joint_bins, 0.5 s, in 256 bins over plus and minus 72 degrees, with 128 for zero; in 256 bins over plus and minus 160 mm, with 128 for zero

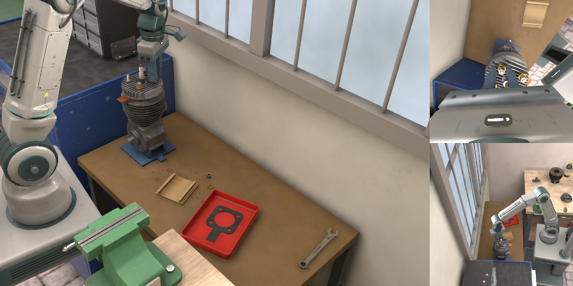R joints 1 17 29 105 -9 60 84, 482 181 280, 0 1 -100, -80 -60 0, 22. Torso joints 502. Base. Camera -38 -881 943, 45 65 -61, 83 -56 2

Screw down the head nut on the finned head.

144 131 148 129 120 128 36 50 128 128 128 128
